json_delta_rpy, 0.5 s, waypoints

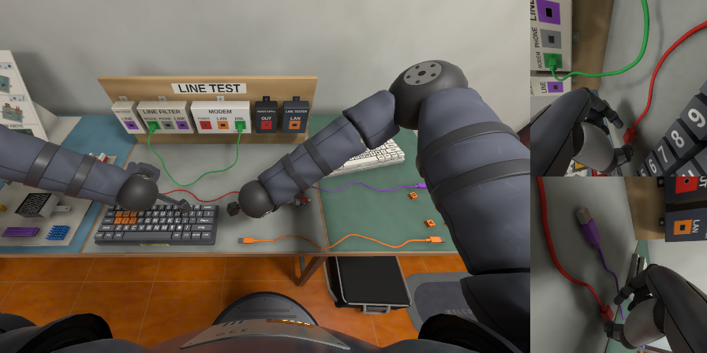R 427 -102 23, -3 -64 -77, 100 -5 0, 13, tips 15 27 125, 16 67 125, 6 44 74, -10 40 66, -21 39 59. L 450 358 22, 3 64 -77, -100 5 0, 14, tips 15 -26 124, 15 -67 125, 6 -43 74, -10 -40 66, -21 -39 60. Base. Head 0 54. Camera 124 1 535, 59 0 -81, 0 -100 0

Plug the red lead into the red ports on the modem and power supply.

{"right": {"position": {"x": -0.9, "y": -0.3, "z": -11.0}, "rotation": {"roll": 0.1, "pitch": 0.0, "yaw": 0.0}, "grip": 0.00, "thumb": {"thumb_x": 0.1, "thumb_y": 8.2, "thumb_z": 0.0}, "index": {"index_x": 0.1, "index_y": -8.7, "index_z": 0.1}, "middle": {"middle_x": -0.1, "middle_y": 0.1, "middle_z": 0.2}, "ring": {"ring_x": -0.1, "ring_y": 0.0, "ring_z": -0.7}, "little": {"little_x": 0.3, "little_y": 0.0, "little_z": 0.0}}, "left": {"position": {"x": -0.3, "y": -0.2, "z": -10.6}, "rotation": {"roll": 0.1, "pitch": -0.2, "yaw": -0.1}, "grip": 0.03, "thumb": {"thumb_x": 0.1, "thumb_y": -6.6, "thumb_z": 0.0}, "index": {"index_x": 0.1, "index_y": 6.9, "index_z": 0.1}, "middle": {"middle_x": -0.1, "middle_y": -0.1, "middle_z": 0.2}, "ring": {"ring_x": 0.0, "ring_y": -0.1, "ring_z": 0.1}, "little": {"little_x": -0.1, "little_y": -0.3, "little_z": -0.3}}}
